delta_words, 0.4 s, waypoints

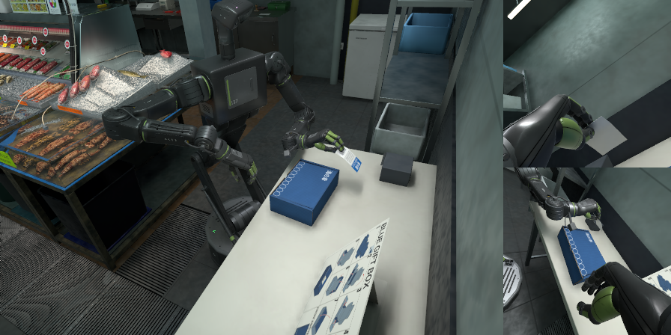R -83 698 867, 0 100 0, 99 0 15, 20, tips 15 29 125, 21 64 126, 4 65 125, -13 65 122, -27 67 109. L 296 696 1008, 81 35 -47, -31 94 15, 0, tips 15 -42 123, 23 -53 125, 6 -52 125, -10 -42 56, -22 -42 51. Base. Camera 870, -4 60 80, 100 7 0

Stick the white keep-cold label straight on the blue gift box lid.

R right 43 down 5 away 4 ccw 7 close 1i500500500m500500500r500500500l500500500 L left 90 up 2 near 43 tipnear 1 cw 2t502483492i498510496m499510495r499500500l500500500 B500500500
